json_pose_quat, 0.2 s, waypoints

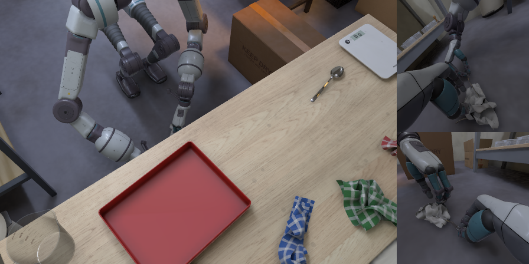R 582 -152 30, -45 30 -84, 54 84 1, 0, tips 21 48 153, 28 66 154, 7 68 154. L 511 -31 86, 0 0 -100, -69 73 1, 33, tips 21 -31 153, 30 -84 154, 6 -85 155. Base. Camera 1401 -523 1790, -41 29 -87, 58 82 0
{"right": {"position": [0.582, -0.152, 0.030], "rotation": [0.266, -0.270, -0.922, -0.082], "gripper": 0.000, "thumb": [0.021, 0.048, 0.153], "index": [0.028, 0.066, 0.154], "middle": [0.007, 0.068, 0.154]}, "left": {"position": [0.511, -0.031, 0.086], "rotation": [0.001, 0.370, -0.929, -0.003], "gripper": 0.033, "thumb": [0.021, -0.031, 0.153], "index": [0.030, -0.084, 0.154], "middle": [0.006, -0.085, 0.155]}, "base": [0.000, 0.000, 0.000]}

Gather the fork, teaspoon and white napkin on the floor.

{"right": {"position": [0.582, -0.152, 0.031], "rotation": [0.263, -0.273, -0.922, -0.078], "thumb": [0.022, 0.080, 0.138], "index": [0.029, 0.047, 0.145], "middle": [0.007, 0.057, 0.148]}, "left": {"position": [0.519, -0.030, 0.079], "rotation": [0.000, 0.374, -0.927, -0.002], "middle": [0.006, -0.085, 0.154]}, "base": [0.000, 0.000, -0.001]}
